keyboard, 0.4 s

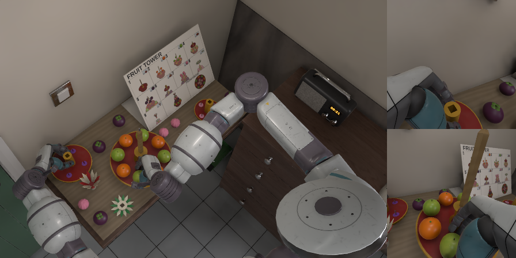R -82 1453 569, -37 93 -1, 1 1 100, 57, tips 21 19 153, 30 97 155, 6 96 155. L -374 1498 654, 54 78 31, 50 0 -86, 27, tips 21 -34 153, 30 -80 155, 6 -81 154. Base. Camera 1577, 8 88 47, 100 -9 0

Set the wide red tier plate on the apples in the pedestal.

R> d21 r56 w14 q1 x1 thumb 0 1 0 L> d16 r71 w9 x15 thumb 1 -2 -1 index 0 2 -1
